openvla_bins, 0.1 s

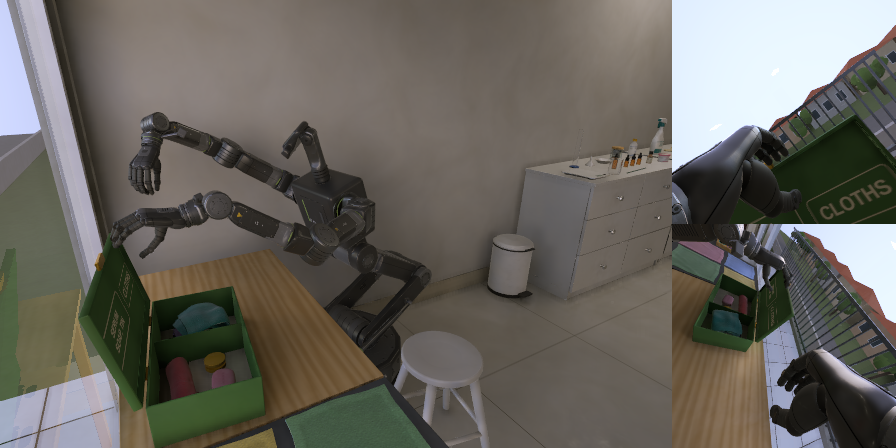R -600 -115 1317, 2 94 35, -10 35 -93, 28, tips 15 26 124, 21 68 126, 4 68 125, -13 69 122, -28 71 109. L -488 54 956, -58 81 0, 68 49 54, 50, tips 15 -15 124, 21 -79 126, 4 -80 125, -13 -80 122, -27 -82 109. Base. Camera 1419, -1 -94 -35

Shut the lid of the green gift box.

128 128 128 128 128 128 74 128 128 128 128 128 128 128 128 128 128 128 128 128 128 128 117 129 127 127 129 129 133 128 128 128 128 128 128 128 128 128 128 128 128 128 128 128 128 128 128
